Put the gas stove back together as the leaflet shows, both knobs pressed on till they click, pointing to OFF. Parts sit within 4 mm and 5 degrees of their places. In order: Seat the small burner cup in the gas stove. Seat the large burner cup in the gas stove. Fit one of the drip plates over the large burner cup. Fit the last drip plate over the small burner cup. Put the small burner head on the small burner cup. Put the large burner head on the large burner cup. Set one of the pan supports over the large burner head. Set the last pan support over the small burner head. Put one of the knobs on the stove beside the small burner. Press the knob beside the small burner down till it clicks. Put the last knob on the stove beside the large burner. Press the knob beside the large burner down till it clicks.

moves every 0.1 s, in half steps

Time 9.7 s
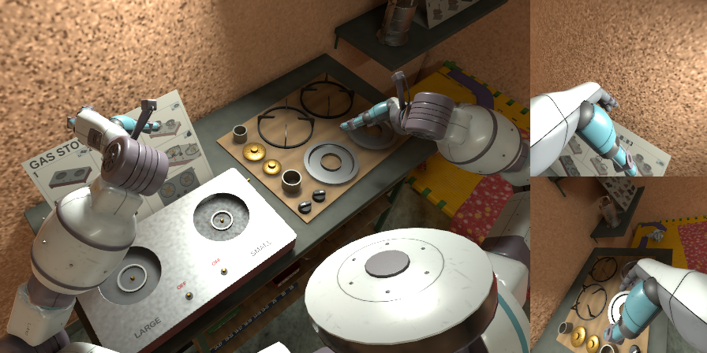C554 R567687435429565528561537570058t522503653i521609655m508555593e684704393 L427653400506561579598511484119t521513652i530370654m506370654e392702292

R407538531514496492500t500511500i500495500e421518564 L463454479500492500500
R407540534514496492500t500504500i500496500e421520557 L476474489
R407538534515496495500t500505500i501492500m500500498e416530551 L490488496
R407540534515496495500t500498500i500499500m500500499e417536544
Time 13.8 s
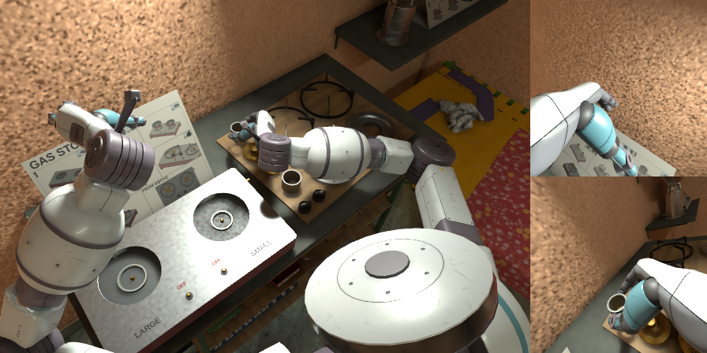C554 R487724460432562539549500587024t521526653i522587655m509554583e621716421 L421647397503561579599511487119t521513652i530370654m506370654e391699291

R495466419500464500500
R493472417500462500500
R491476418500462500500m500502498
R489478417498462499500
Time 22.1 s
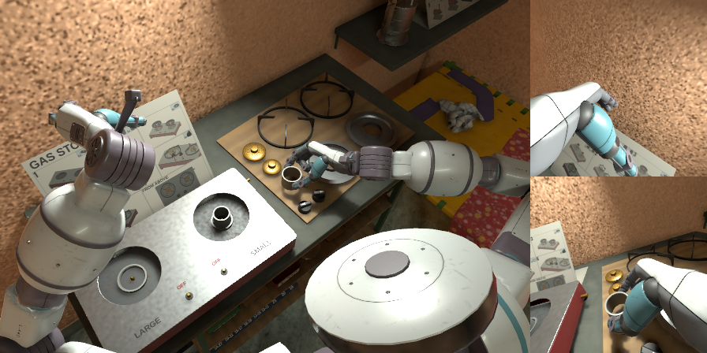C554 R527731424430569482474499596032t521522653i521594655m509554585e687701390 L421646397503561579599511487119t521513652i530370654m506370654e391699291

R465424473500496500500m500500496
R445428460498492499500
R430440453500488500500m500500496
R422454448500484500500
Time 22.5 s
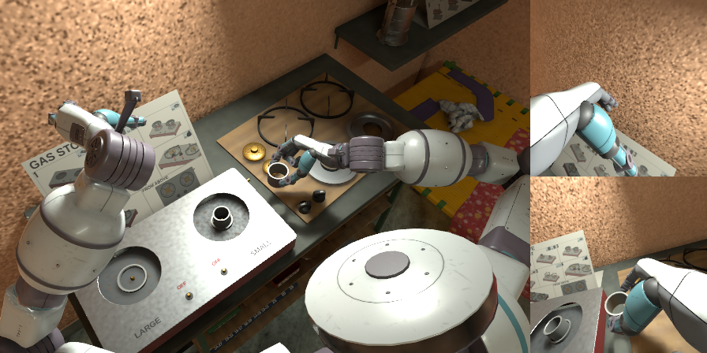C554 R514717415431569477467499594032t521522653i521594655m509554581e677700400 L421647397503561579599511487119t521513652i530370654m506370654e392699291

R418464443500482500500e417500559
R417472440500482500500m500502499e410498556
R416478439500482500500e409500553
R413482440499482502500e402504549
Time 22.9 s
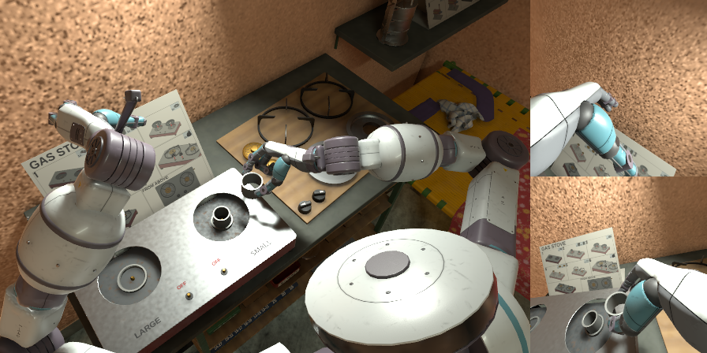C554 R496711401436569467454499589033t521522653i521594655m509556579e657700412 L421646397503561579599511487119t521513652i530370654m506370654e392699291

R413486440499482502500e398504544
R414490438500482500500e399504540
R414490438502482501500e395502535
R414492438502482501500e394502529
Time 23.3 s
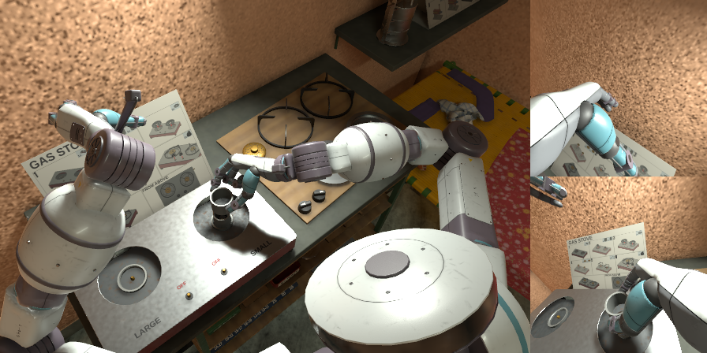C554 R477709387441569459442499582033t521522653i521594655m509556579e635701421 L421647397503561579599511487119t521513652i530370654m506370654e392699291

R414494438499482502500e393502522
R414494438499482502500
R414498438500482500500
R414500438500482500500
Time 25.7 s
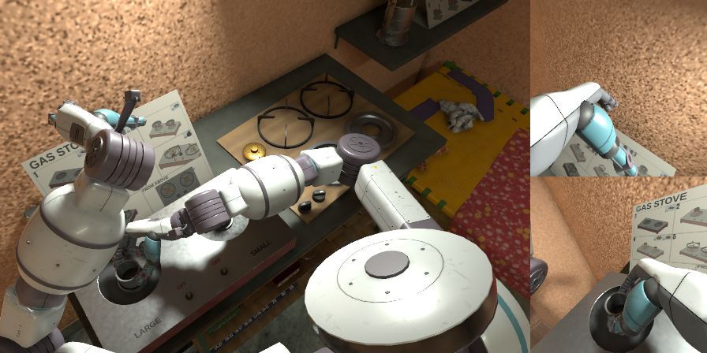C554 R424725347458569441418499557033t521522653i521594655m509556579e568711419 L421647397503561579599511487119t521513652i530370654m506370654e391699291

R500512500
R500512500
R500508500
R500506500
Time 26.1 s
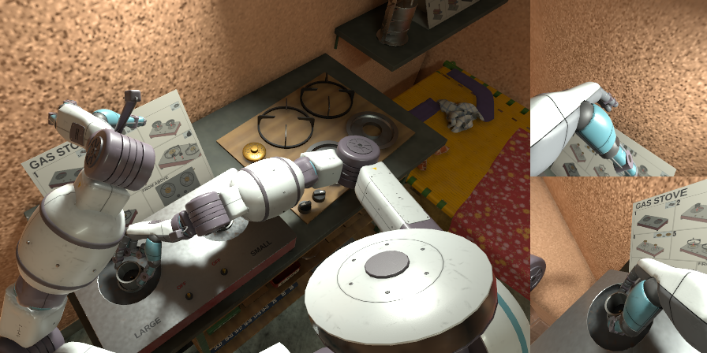C554 R424728347458569441418499557033t521522653i521594655m509556579e568713419 L421647397503561579599511487119t521513652i530370654m506370654e391699291

R500504500
R500504500
R500506500
R500500500
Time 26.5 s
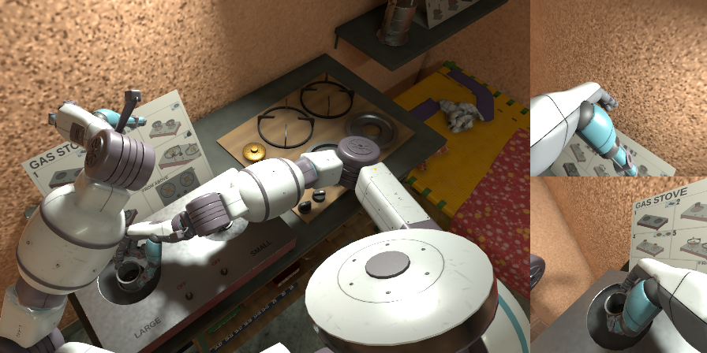C554 R424728347458569441418499557033t522522653i521594655m509556579e568713419 L421646397503561579599511487119t521513652i530370654m506370654e391699291

hold
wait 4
R500500500t500512499i501488499
R500498500t500505500i501495500
Rt501500500i500500499
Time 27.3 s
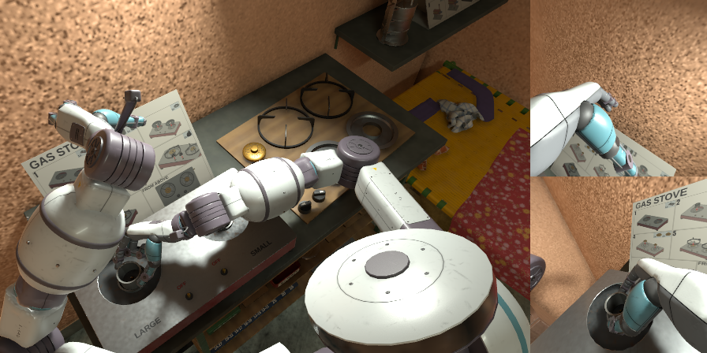C554 R424728347458569441418499557034t521521653i521594655m509556579e568713419 L421646397503561579599511487119t521513652i530370654m506370654e391699291

Rt501500500i500501500
R500496500t500499500
R500488500i500501500
R500474500t500498500i500501500
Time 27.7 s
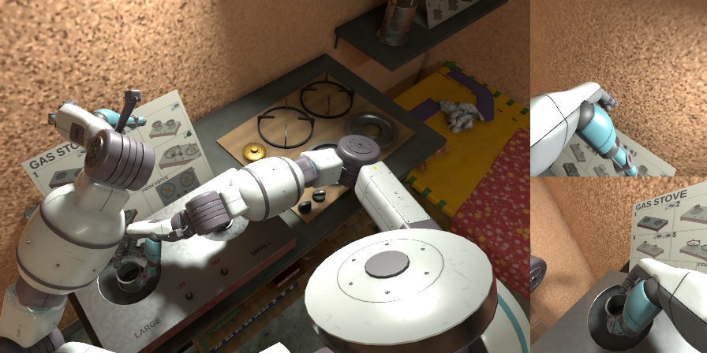C554 R424727347458569441418499557036t522520653i521596655m509556579e568712419 L421647397503561579599511487119t521513652i530370654m506370654e391699291

R502458501t500494500i500506500m500499502
R512442508t500491500i500508500m500499507
R529434518500502500500t500490500i500510500m500498509
R553440536499506502500t500491500i500509500m500499509
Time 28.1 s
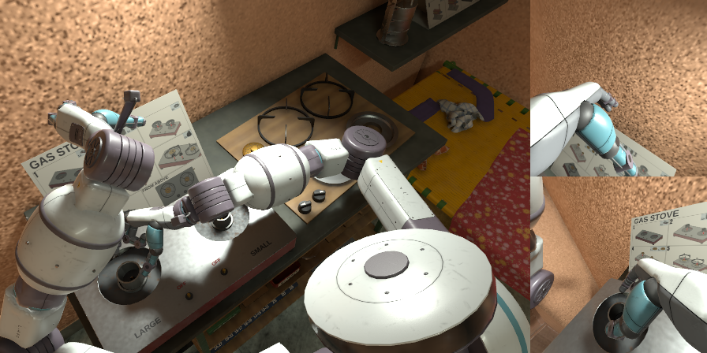C554 R428713350457569441419499558050t521510653i521606655m509554587e570705421 L421647396503561579599511487119t521513652i530370654m506370654e391699291

R576456548499508502500m500500507
R588474556497512501500e600488521
R591486558497514501500e608494517
R591496558497514501500m500500501e612504510
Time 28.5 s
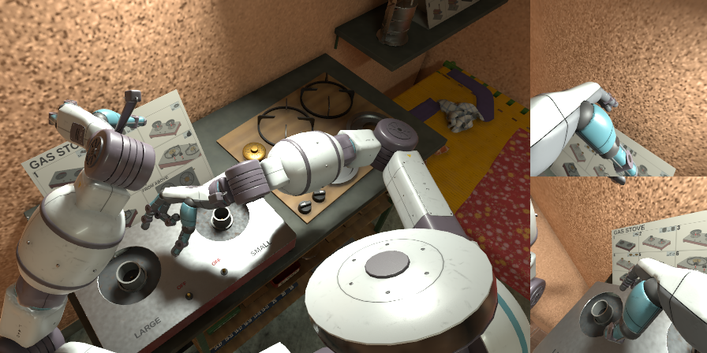C554 R444708361451568445424498565056t521506653i521610655m509554592e591703425 L421647397503561579599511487119t521513652i530370654m506370654e391699291

R591504558497516501500e612510503
R593510559496516502500e619512495
R593512559496516502500
R591514558497516501500
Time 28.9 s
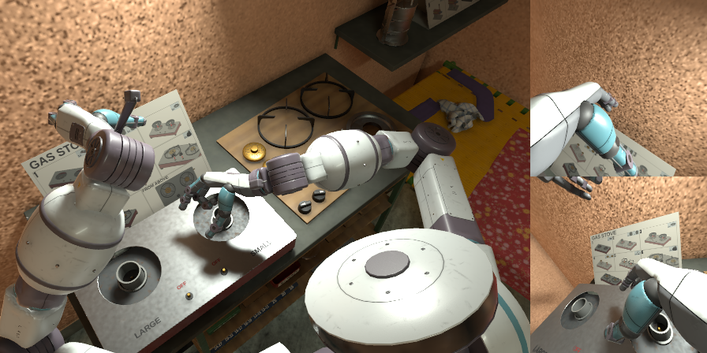C554 R467710376442565450434499575056t521506653i521610655m509554593e617705424 L421646397503561579599511487119t521513652i530370654m506370654e391699291

R590516555497516501500
R589518557497516501500e618506471
R589518557499516502500e620500465
R589518557498516503500e618498456
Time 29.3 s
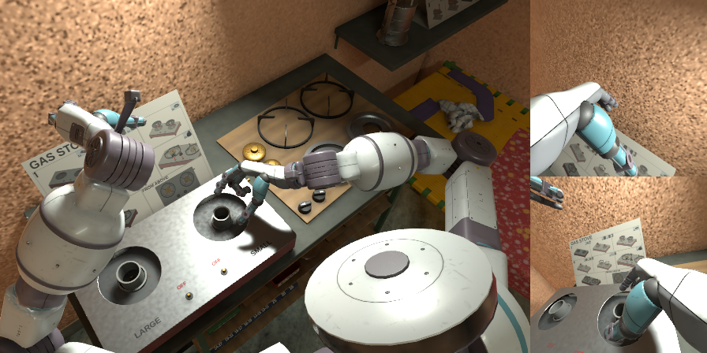C554 R486713388436563457444499583056t521506653i521610655m509554593e643707418 L421647397503561579599511487119t521513652i530370654m506370654e391699291

R591516558498516503500
R591516558499516502500
R590518555497516501500
R589520554496516502500e604480433
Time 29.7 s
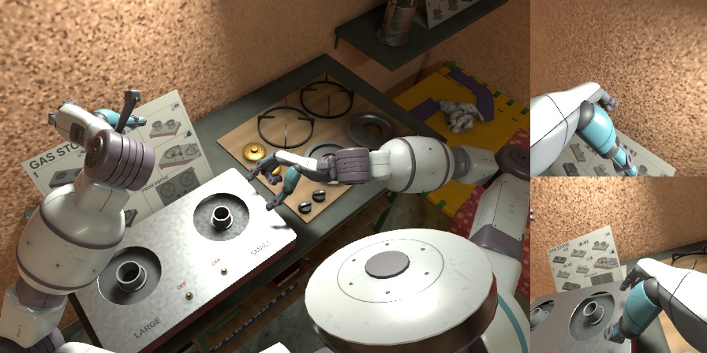C554 R506717401429561465455499589056t521506653i521610655m509554593e667706405 L421646397503561579599511487119t521513652i530370654m506370654e391699291

R589518557498518503500
R589516557499518502500
R589518557499516502500
R589518557498516503500
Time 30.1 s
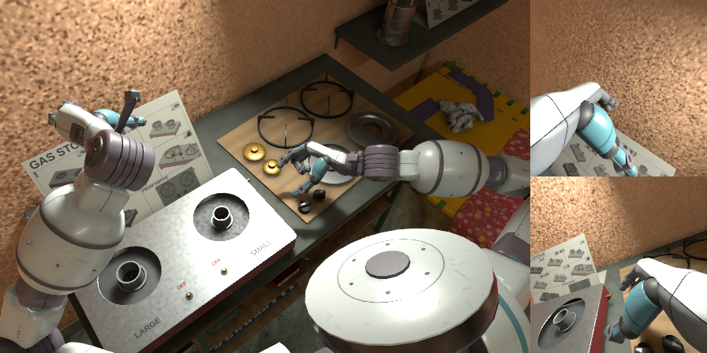C554 R526721414424559473466499594056t521506653i521610655m509554593e688701389 L421646397503561579599511487119t521513652i530370654m506370654e391699291

R589518557498518503500
R589518557501518503500
R589518557501516503500
R589520557498516503500
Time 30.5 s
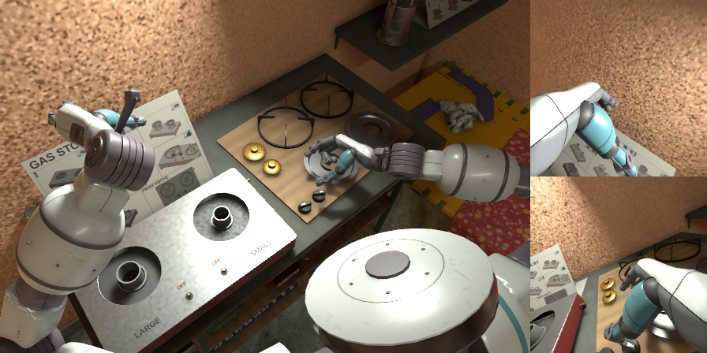C554 R546724427420557483479499598056t521506653i521610655m509554593e702693373 L421646397503561579599511487119t521513652i530370654m506370654e391699291

R587520558498516503500
R587522558499514502500
R587524558499512502500
R582528557500508500500e519478462
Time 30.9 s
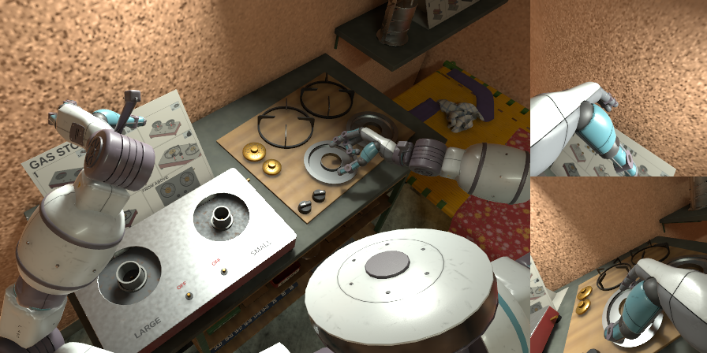C554 R562729438417555490487499599056t521506653i521610655m509554593e709685361 L421646397503561579599511487119t521513652i530370654m506370654e391699291

R572530555500506500500e514492474
R540530537e503500492
R508530517
R495522504
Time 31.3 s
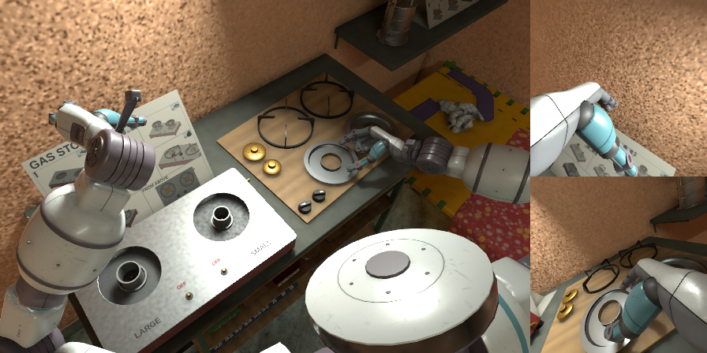C554 R572736447417555492490500599056t521506653i521610655m509554593e710685358 L421646397503561579599511487119t521513652i530370654m506370654e392699291

hold
hold
hold
R487504499t500503500i500498500
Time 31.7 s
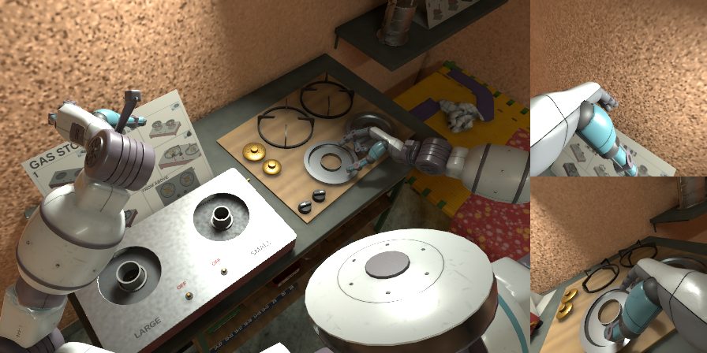C554 R571736447417555492490499599056t521506653i521610655m509554593e710685359 L421646397503561579599511487119t521513652i530370654m506370654e391699291

R471510498t500505500i500496500
R456518498
R449526498
R463530498501500498500t500507500i501494500m500500498
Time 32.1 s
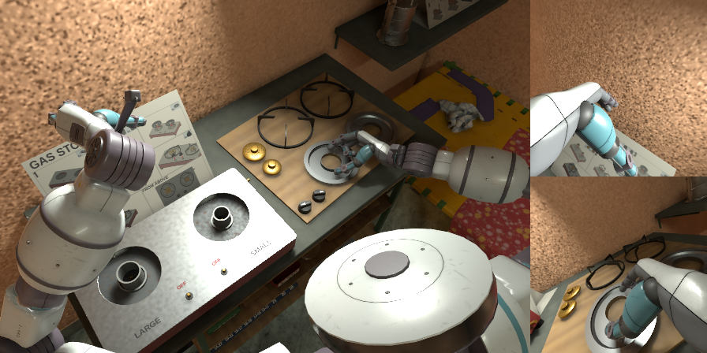C554 R562741446417556492490500599050t522510653i521606655m509554593e707690365 L421647397503561579599511487119t521513652i530370654m506370654e391699291

R484526499t499500500i501500500m500500501
R497514498t500499500i500501500m500500501
Rt498497500
R500508500
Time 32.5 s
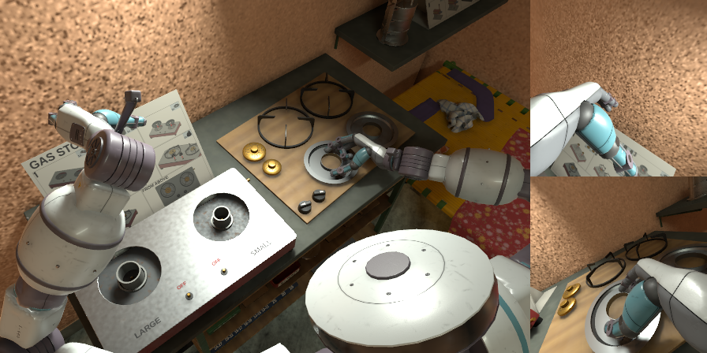C554 R561742446417556492490499599047t524512654i523605655m509554593e705692367 L421646396503561579599511487119t521513652i530370654m506370654e392699291

Rt496497500
R499508502t496501500i498500500
R498510503t497504500i499496500
hold
R498512503
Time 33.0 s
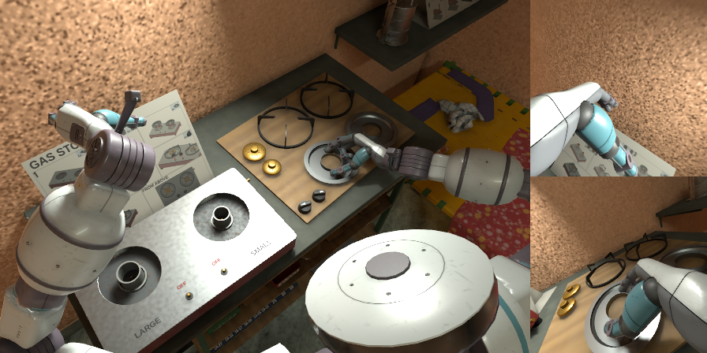C554 R561742446417556492490499599047t524512654i523603655m509554593e705692367 L421646396503561579599511487119t521513652i530370654m506370654e392699291

R497512501498500499500t497504500i499496500
Rt497499500i499496500
R497510501
hold
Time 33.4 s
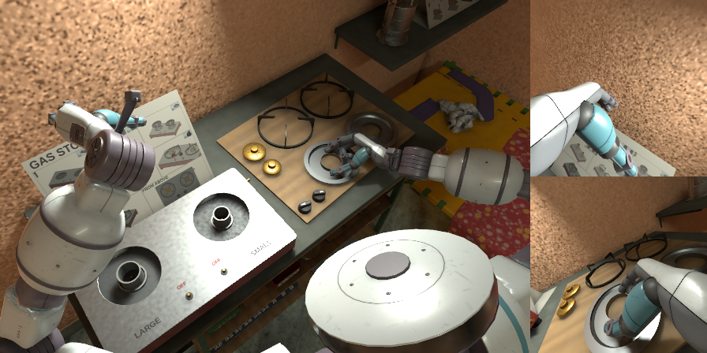C554 R561743446417556493490498599046t525512654i523602655m509554593e705692368 L421646396503561579599511487119t521513652i530370654m506370654e392699291

hold
Ri499496499
hold
hold
R498510499i499495500
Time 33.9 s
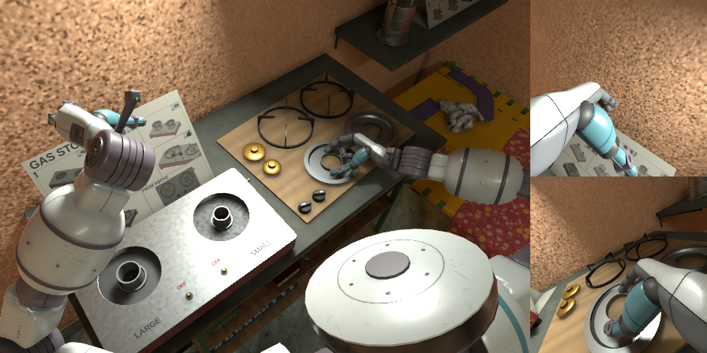C554 R561743446417556492490499599046t525511654i523601654m509554593e705692368 L421646396503561579599511487119t521513652i530370654m506370654e391699291

hold
R499508497
R498508496497500498500i498495500
Rt497503500i499497500m500500499
Rt498508499i500491499m500500497
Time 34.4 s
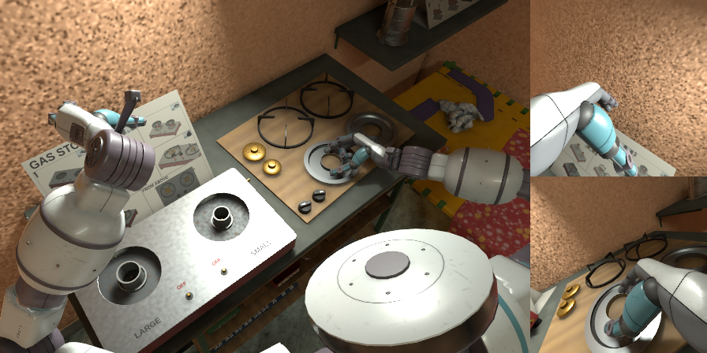C554 R561742446417556492490499600045t524512654i523600655m509554593e705692368 L421646396503561579599511487119t521513652i530370654m506370654e391699291

Rt498513499i500486499m500499496
Rt498513499i500485499m500500496
R499504497t498514499i500484499m500500496
R499488497i500484498m500500496
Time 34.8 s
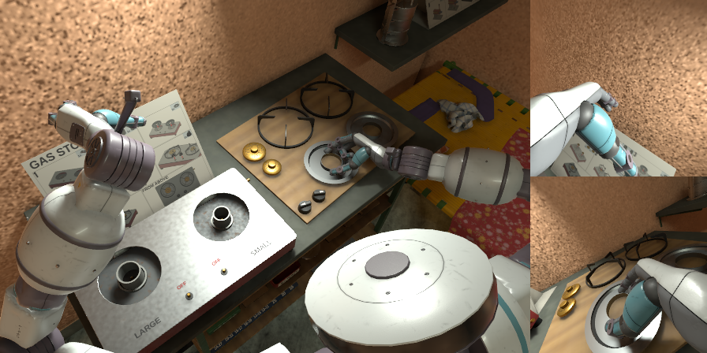C554 R560742446417556492490499600042t523514653i522599655m509554587e705692368 L421646396503561579599511487119t521513652i530370654m506370654e391699291

R495468497m500500496
R481440488500498500500t501514499m500500496
R464424475500496500500
R445426460500492500500m500500496
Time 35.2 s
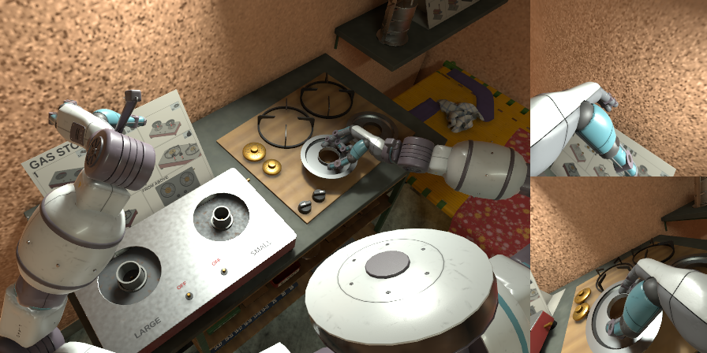C554 R555729442418556490488500599042t522514653i521598655m509554583e705691368 L421646397503561579599511487119t521513652i530370654m506370654e392699291

R430442450500488500500
R420458447499484502500
R417468445499480502500m500501498e461520554
R415476444500478500500e452520560
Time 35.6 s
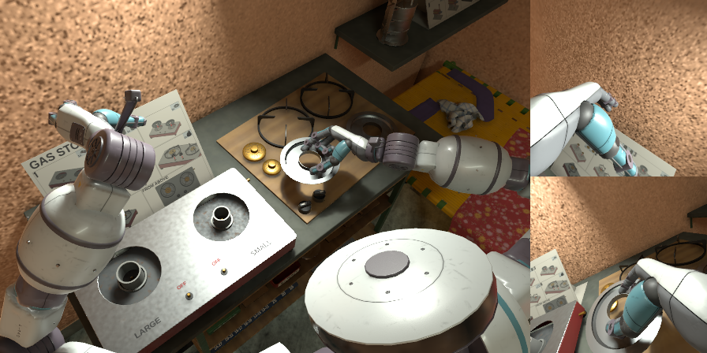C554 R537720430419556480476500597042t522514653i521598655m509555579e698695378 L421647397503561579599511487119t521513652i530370654m506370654e391699291

R414482441500478500500e450524560
R413488440500478500500e443524563
R414490441499478502500
R414492441499478502500
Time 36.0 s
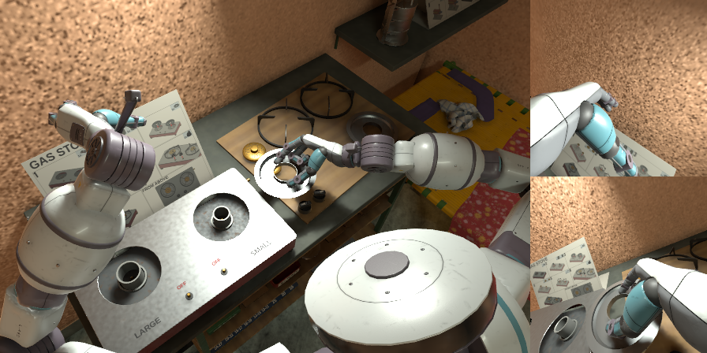C554 R519718416424556467460500592043t522514653i521598655m509555579e686700391 L421647397503561579599511487119t521513652i530370654m506370654e392699291

R414494441500478500500
R413496440500478500500
R412498441500478500500e415522559
R412498441499478502500e411518555
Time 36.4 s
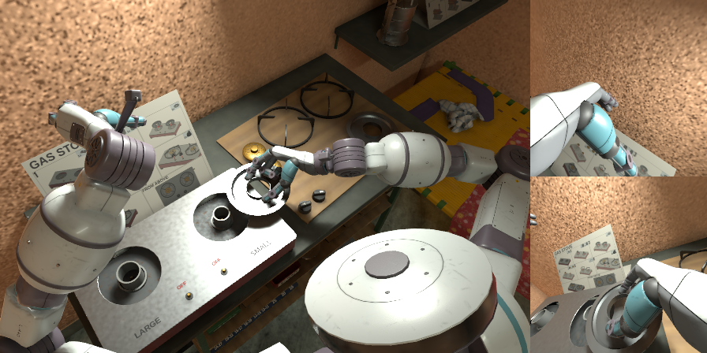C554 R502717404430556456447501585043t522514653i521598655m509555579e668706405 L421646397503561579599511488119t521513652i530370654m506370654e392699291

R413498440499478502500e406516551
R413498440500478500500e402514549
R413498440502478501500e398516544
R413496440501480503500e398516537
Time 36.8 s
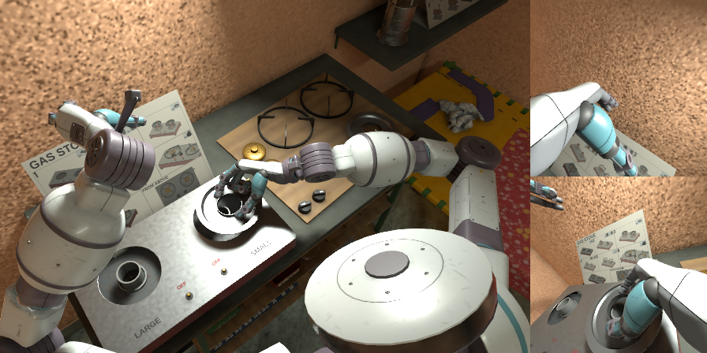C554 R480717389439556443432500573043t522514653i521598655m509555579e646710416 L421647397503561579599511488119t521513652i530370654m506370654e392699291

R413498440499480502500e391508533
R413496440500478500500
R413498440500478500500
R413500440500480500500
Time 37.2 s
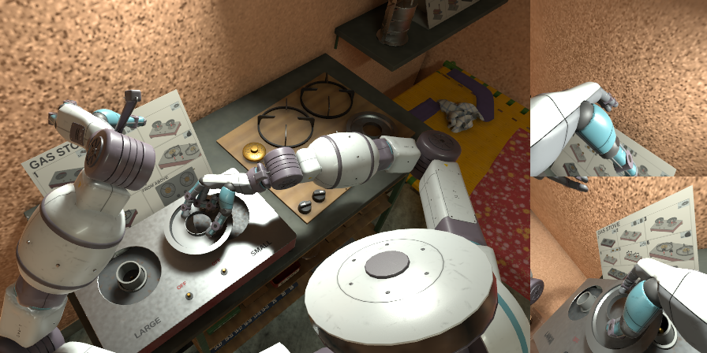C554 R461717375450555434421501561043t522514653i521598655m509555579e622711422 L421647397503561579599511488119t521513652i530370654m506370654e392699291

R411498439500480500500e385500512
R411498439501480503500t503515499m500501500e389496507
R413500440501480503500
R413500440500482500500
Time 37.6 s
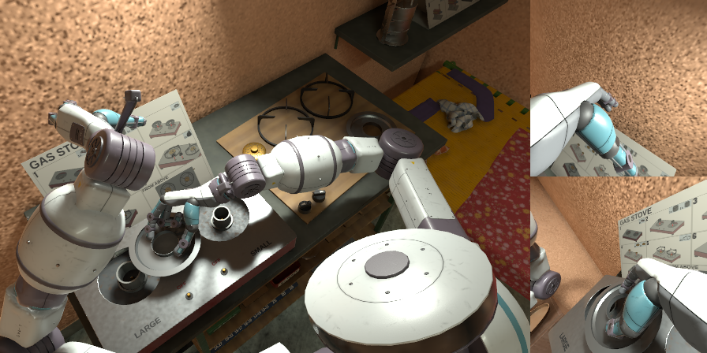C554 R442717361461555426412500547043t523514654i521598655m509556579e597711424 L421647397503561579599511488119t521513652i530370654m506370654e392699291

R413500440500486500500
R416504442500490500500e398500485
R425508447t500515499e414500483
R450516463501500503500e443506485
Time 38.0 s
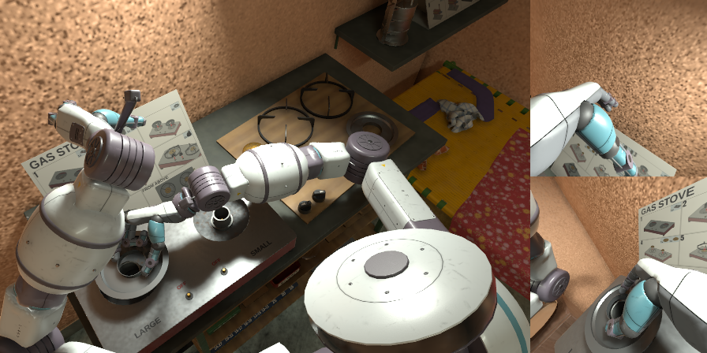C554 R425718348466555424409501541043t523514654i521598655m509556579e574711421 L421647397503561579599511488119t521513652i530370654m506370654e392699291

R476524482e478516490
R494518498
hold
hold
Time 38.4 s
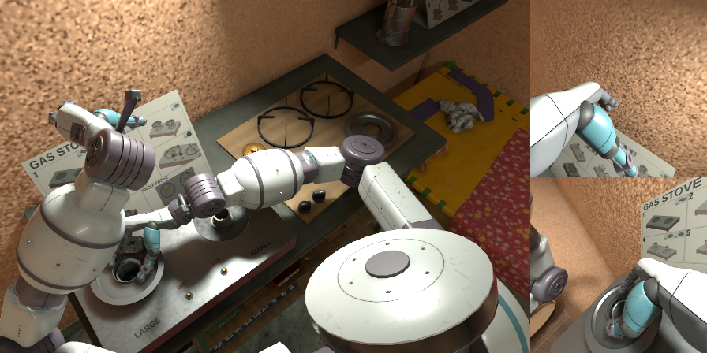C554 R423721347465555424409500541043t523514654i521598655m509556579e571713419 L421647397503561579599511487119t521513652i530370654m506370654e392699291

hold
hold
Re501474506
Re502448511
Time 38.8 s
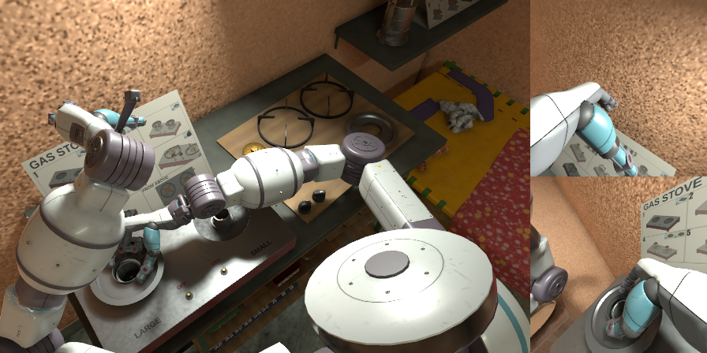C554 R423721347465555424409500541043t523514654i521598655m509556579e571711420 L421647397503561579599511487119t521513652i530370654m506370654e391699291

Re502436511
Re504438509
R502500501e500434507
Re500438504
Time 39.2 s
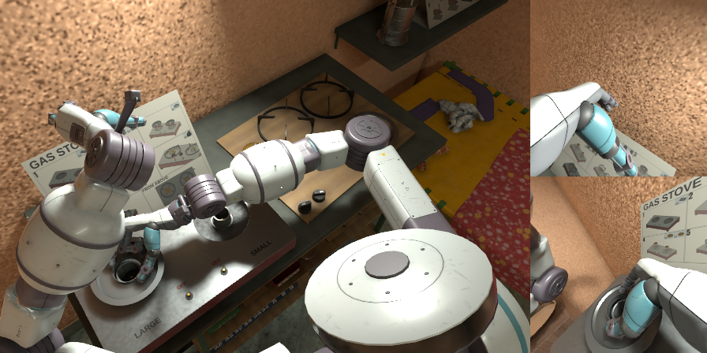C554 R423721347465555424409499541043t523514654i521598655m509556579e572697422 L421647397503561579599511487119t521513652i530370654m506370654e391699291

hold
hold
hold
hold
R499500502
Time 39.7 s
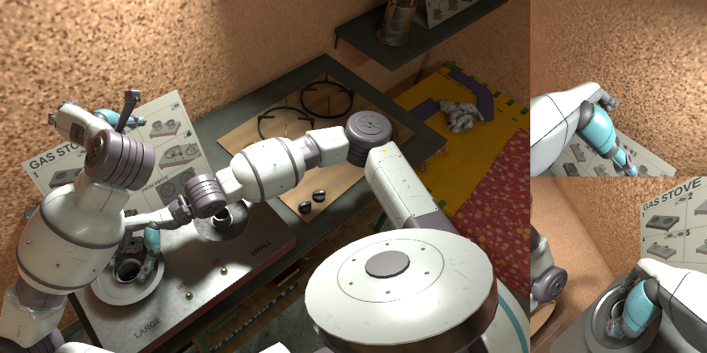C554 R423721347465555424409500541043t523514654i521598655m509556579e572693422 L421647397503561579599511487119t521513652i530370654m506370654e392699291

R499504502
R499508502
R499512502
R500512500
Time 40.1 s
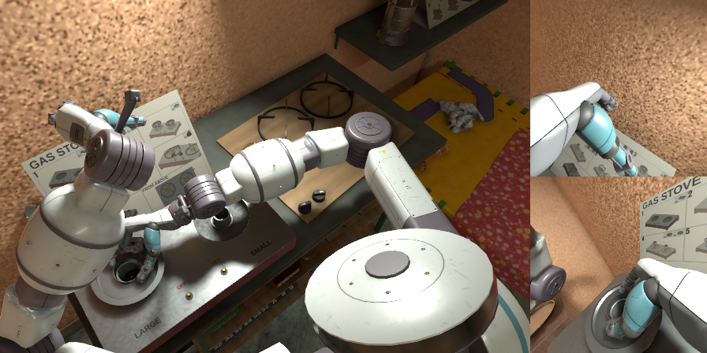C554 R423723347465555424409500541043t523514654i521598655m509556579e572694422 L421646397503561579599511487119t521513652i530370654m506370654e392699291

R500512500e500500500
R500510500
R500510500
R501512498
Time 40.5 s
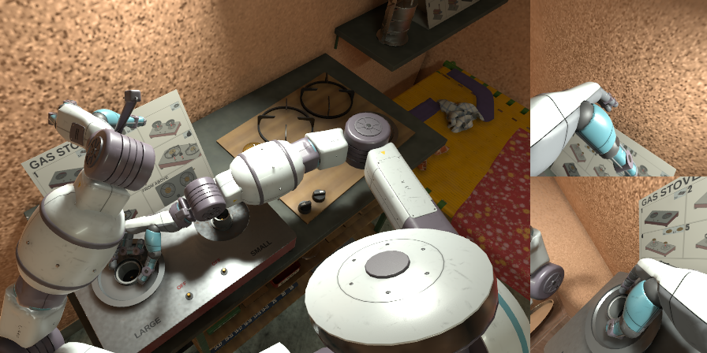C554 R423725347465555424409500541043t523514654i521598655m509556579e572695422 L421646397503561579599511487119t521513652i530370654m506370654e392699291

R502512501t499515499
R502510501
R500508500
R500506500
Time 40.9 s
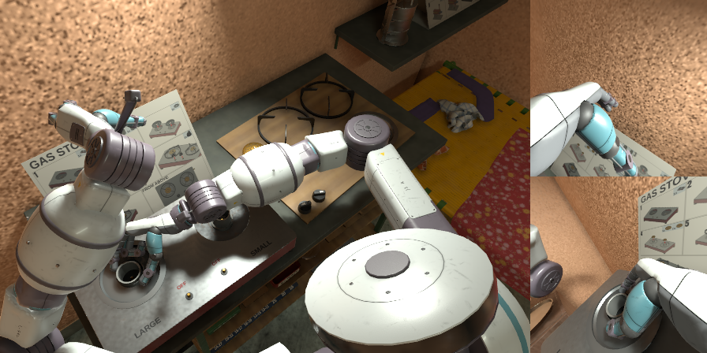C554 R423727347465555424409499541043t522514654i521598655m509556579e572697422 L421646397503561579599511487119t521513652i530370654m506370654e391699291

R500500500
hold
hold
hold
hold
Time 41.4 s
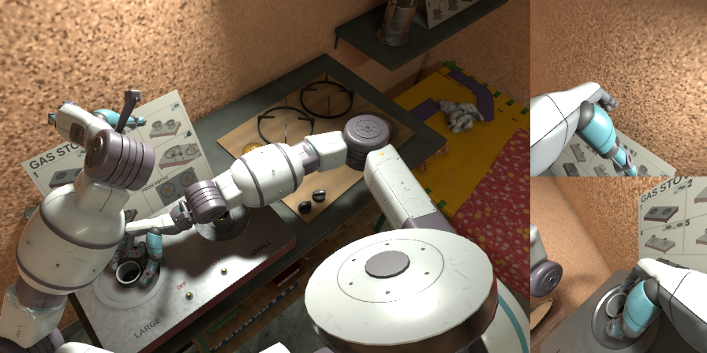C554 R423727347465555424409500541043t522514654i521598655m509556579e572697422 L421646397503561579599511487119t521513652i530370654m506370654e391699291

R501498503
Rt501513499i501488499
Rt501505500i501495500
R501498503t500499500i500501500
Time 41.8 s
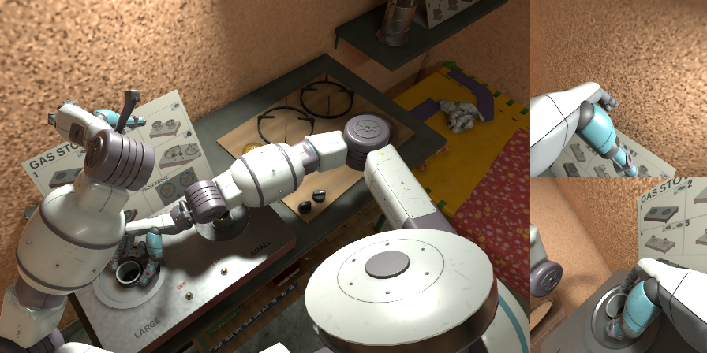C554 R423727347465555424409500541044t522513654i521598655m509556579e572697422 L421646397503561579599511487119t521513652i530370654m506370654e392699291

hold
R500498500i500501500
R500496500t500499500
R500492500t500498500i500502500
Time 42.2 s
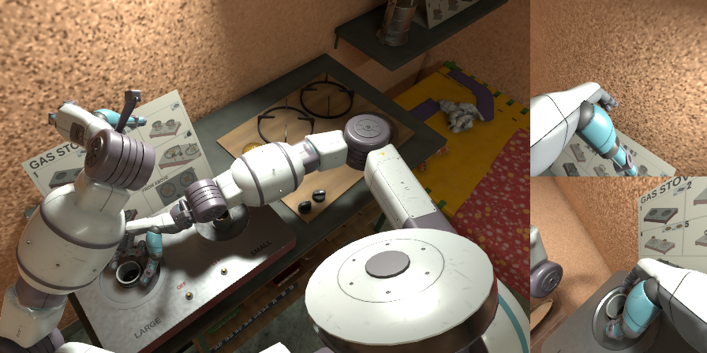C554 R423727348465555424409500541046t522511654i521600655m509556579e572696422 L421646397503561579599511487119t521513652i530370654m506370654e392699291

R500478500t500495500i500507500m500499503
R500462500t500492500i500510500m500498508
R510446506t500495500i500508500m500498509
R524434515500502500500t500498500m500499509
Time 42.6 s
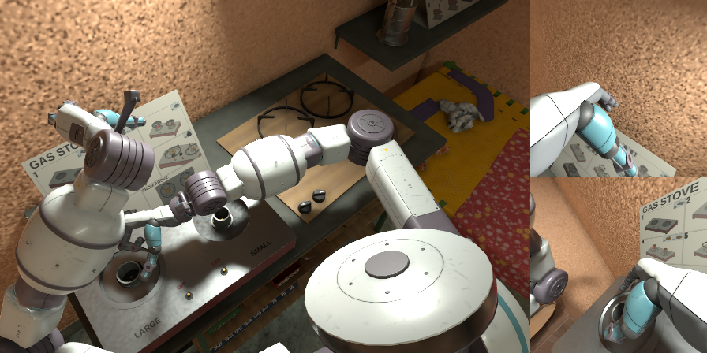C554 R424717348465555424409500542057t522505654i521609655m509554587e573692423 L421647397503561579599511487119t521513652i530370654m506370654e391699291

R546436532500504500500m500500506e552458512
R568452546500508500500m500501504e580466516
R582468557500512500500e602480515
R587484560500514500500e611494512
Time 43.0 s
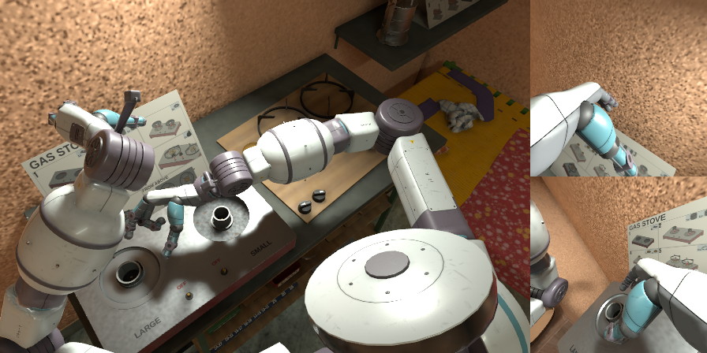C554 R437708357460555427412499547057t522505654i521610655m509554592e589685426 L421647397503561579599511487119t521513652i530370654m506370654e391699291

R590492560500516500500m500500501e611496504
R591502558500518500500e614504499
R588506559500520500500e613510494
R588510559498520499500e612514488
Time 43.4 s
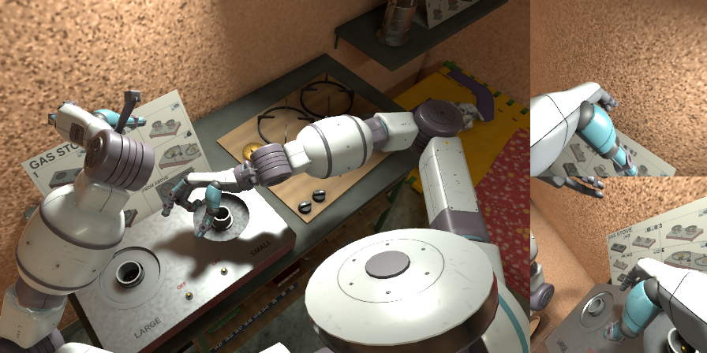C554 R456708371450555433420499560057t522505654i521610655m509554593e614686426 L421647397503561579599511487119t521513652i530370654m506370654e391699291

R588512559498520499500e613514482
R588514559500522500500e610516476
R587514558501522498500e608514472
R588516556501520498500e605512465
